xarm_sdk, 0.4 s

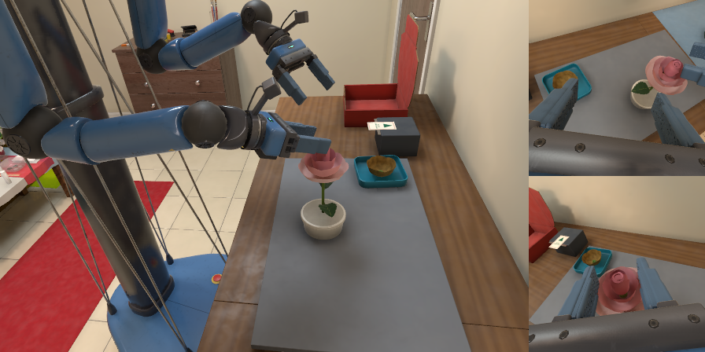R 527 2 257, 68 62 -39, 67 -74 0, 50. L 480 169 288, 70 -30 -65, -39 -92 0, 94. Base. Camera 688 -579 599, -35 74 -57, 92 37 -9
right.set_servo_cartesian([527.5, 2.5, 257.0, 180.0, -67.3, 42.4])
right.set_gripper_position(449)
left.set_servo_cartesian([479.9, 169.1, 288.3, 179.8, -49.8, -22.6])
left.set_gripper_position(850)
base.move(0.0, 0.0, 0.0)

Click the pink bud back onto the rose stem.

right.set_servo_cartesian([487.4, -50.1, 278.2, 180.1, -57.9, 38.2])
right.set_gripper_position(849)
left.set_servo_cartesian([479.6, 169.0, 288.4, 179.8, -49.8, -22.7])
base.move(-0.1, -0.1, 0.0)
